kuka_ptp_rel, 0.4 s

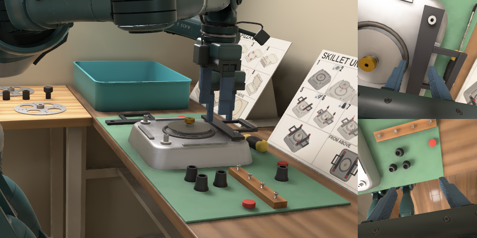R joints 104 68 -100 116 -83 91 -133, 399 -301 1004, 0 0 -100, 0 -100 0, 80. L joints 85 2 -98 52 -89 81 -42, 563 0 892, 0 0 -100, 100 -5 0, 43. Torso joints 401. Base. Camera -54 -1245 1241, 36 90 -25, 93 -36 6

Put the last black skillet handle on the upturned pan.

R: PTP_REL {A1 -0.04, A2 0.07, A3 -0.02, A4 -0.08, A5 -0.01, A6 -0.04, A7 -0.14}
L: PTP_REL {A1 2.37, A2 20.29, A3 -0.72, A4 26.32, A5 -1.31, A6 -0.11, A7 -21.86}
L: GRIP(48.2)
